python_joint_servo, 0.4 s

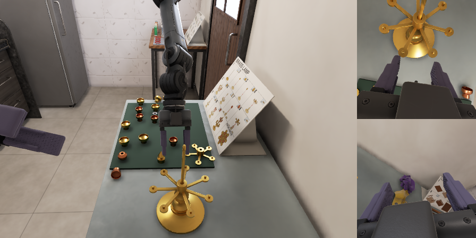R joints -38 12 3 134 -22 -11 -40, 398 -169 430, 89 42 -17, 38 -48 79, 94. L joints 23 52 -74 96 -16 -16 46, 389 176 146, 34 -46 -82, -79 -62 2, 58. Torso joints 726. Base. Camera 651 -263 597, -42 72 -55, 85 52 3
right.servo_j([-0.665, 0.212, 0.054, 2.334, -0.387, -0.188, -0.706])
right.gripper.move(0.094)
left.servo_j([0.409, 0.903, -1.300, 1.671, -0.286, -0.284, 0.805])
left.gripper.move(0.058)
torso.move(0.726)
base.move(0.000, 0.000, 0.000)

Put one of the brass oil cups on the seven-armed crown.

right.servo_j([-0.666, 0.211, 0.053, 2.335, -0.386, -0.188, -0.707])
left.servo_j([0.276, 1.069, -1.323, 1.792, -0.189, -0.317, 0.822])
